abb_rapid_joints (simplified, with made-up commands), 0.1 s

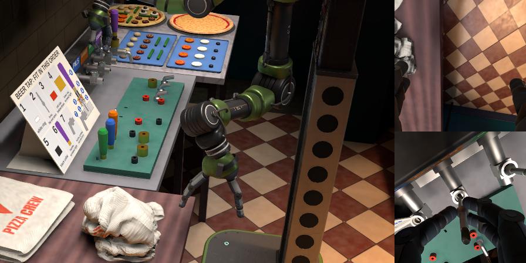R joints 9 37 61 35 -87 107, 699 -266 171, -2 -5 -100, -42 -91 5, 7, tips 0 -13 145, 12 12 147, -12 11 146. L joints 60 -13 115 -36 -110 -66, 183 516 103, 10 17 -98, -100 -1 -10, 126, tips 0 75 145, 12 -74 147, -12 -74 147. Torso joints 749. Base. Camera 107 1697 994, 9 -86 -50, -99 -14 6
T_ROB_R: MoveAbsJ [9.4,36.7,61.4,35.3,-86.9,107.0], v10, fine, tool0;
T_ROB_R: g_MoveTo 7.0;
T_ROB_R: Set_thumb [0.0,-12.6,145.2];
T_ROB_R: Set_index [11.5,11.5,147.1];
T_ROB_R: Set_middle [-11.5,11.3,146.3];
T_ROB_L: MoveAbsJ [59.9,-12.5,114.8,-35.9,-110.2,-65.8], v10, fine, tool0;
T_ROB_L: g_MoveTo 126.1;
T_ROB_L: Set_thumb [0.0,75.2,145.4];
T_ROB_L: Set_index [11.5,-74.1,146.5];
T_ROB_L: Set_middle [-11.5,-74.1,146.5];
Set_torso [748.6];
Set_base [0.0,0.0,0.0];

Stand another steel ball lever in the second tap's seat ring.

T_ROB_R: MoveAbsJ [9.3,36.3,61.4,35.3,-86.3,106.6], v20, fine, tool0;
T_ROB_R: g_MoveTo 0.0;
T_ROB_R: Set_thumb [0.0,-7.7,143.3];
T_ROB_R: Set_index [11.5,6.8,145.3];
T_ROB_R: Set_middle [-11.5,8.6,145.7];
